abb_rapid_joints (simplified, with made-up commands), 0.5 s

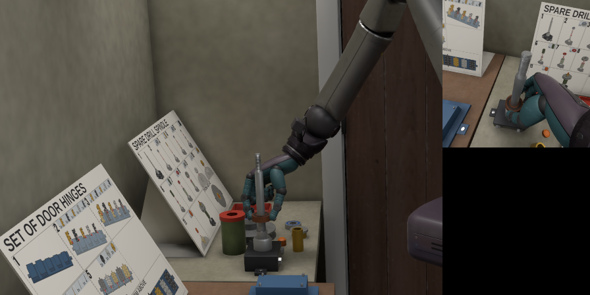R joints 3 35 8 111 76 35 -86, 495 184 110, -26 40 -88, 84 54 0, 19, tips 15 23 124, 14 71 125, 7 43 67, -10 40 60, -21 40 54. Torso joints 675. Base. Camera -562 1080 559, 78 -59 -21, -61 -79 -7
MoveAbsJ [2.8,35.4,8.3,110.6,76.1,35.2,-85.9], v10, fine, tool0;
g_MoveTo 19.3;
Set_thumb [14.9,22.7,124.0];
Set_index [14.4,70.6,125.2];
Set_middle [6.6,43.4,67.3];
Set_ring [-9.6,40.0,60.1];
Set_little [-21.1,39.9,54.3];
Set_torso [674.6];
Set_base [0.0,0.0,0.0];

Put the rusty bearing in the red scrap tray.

MoveAbsJ [-1.3,18.3,3.1,105.9,56.9,46.3,-56.9], v300, fine, tool0;
g_MoveTo 4.2;
Set_thumb [17.3,49.5,115.9];
Set_index [19.2,41.7,115.4];
Set_middle [6.6,44.4,62.8];
Set_ring [-10.5,41.8,56.7];
Set_little [-21.4,41.7,50.5];
Set_base [-0.1,0.1,0.0];
